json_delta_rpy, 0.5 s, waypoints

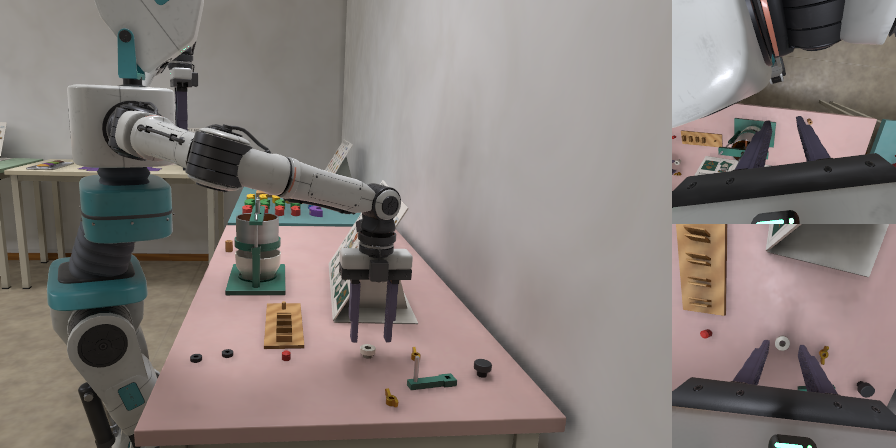R 421 -534 48, 0 1 -100, 93 -35 -1, 54. L 207 160 387, 0 1 -100, 10 99 1, 46. Base. Camera -62 -1310 474, 45 87 -23, 89 -45 4

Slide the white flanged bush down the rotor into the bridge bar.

{"right": {"position": {"x": -2.2, "y": 4.3, "z": -20.0}, "rotation": {"roll": -0.1, "pitch": -0.2, "yaw": 0.0}}, "left": {"position": {"x": 0.0, "y": -0.2, "z": -0.1}}}
